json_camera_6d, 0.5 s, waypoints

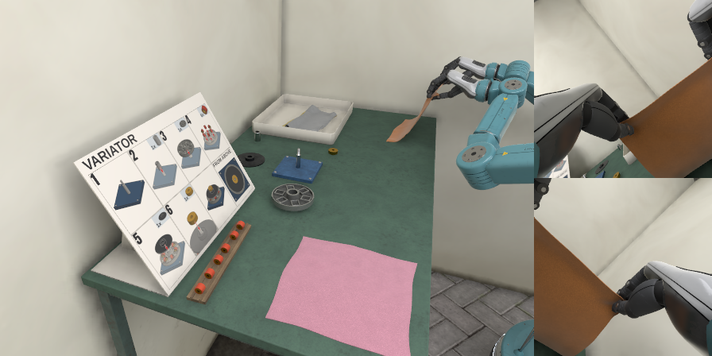R 634 -355 1361, -59 33 74, -55 -83 -8, 0, tips 14 38 125, 22 50 125, 3 47 126. L 531 -270 1214, -55 31 78, 55 83 6, 0, tips 14 -37 125, 18 -51 125, 4 -47 125. Base. Camera 565, 0 -86 -50
{"right": {"position": [0.634, -0.355, 1.361], "rotation": [-0.585, 0.451, -0.673, -0.553, -0.830, -0.076], "gripper": 0.000, "thumb": [0.014, 0.038, 0.125], "index": [0.022, 0.050, 0.125], "middle": [0.003, 0.047, 0.126]}, "left": {"position": [0.531, -0.270, 1.214], "rotation": [0.629, -0.462, 0.625, 0.551, 0.833, 0.061], "gripper": 0.000, "thumb": [0.014, -0.037, 0.125], "index": [0.018, -0.051, 0.125], "middle": [0.004, -0.047, 0.125]}, "base": [0.000, 0.000, 0.000]}

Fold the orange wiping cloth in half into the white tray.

{"right": {"position": [0.613, -0.412, 1.329], "rotation": [-0.616, 0.452, -0.645, -0.643, -0.762, 0.080], "gripper": 0.000, "thumb": [0.016, 0.057, 0.118], "index": [0.020, 0.038, 0.121], "middle": [0.004, 0.042, 0.123]}, "left": {"position": [0.501, -0.329, 1.186], "rotation": [0.653, -0.471, 0.593, 0.637, 0.766, -0.093], "gripper": 0.000, "thumb": [0.017, -0.056, 0.118], "index": [0.019, -0.037, 0.120], "middle": [0.004, -0.043, 0.123]}, "base": [0.001, 0.000, 0.000]}
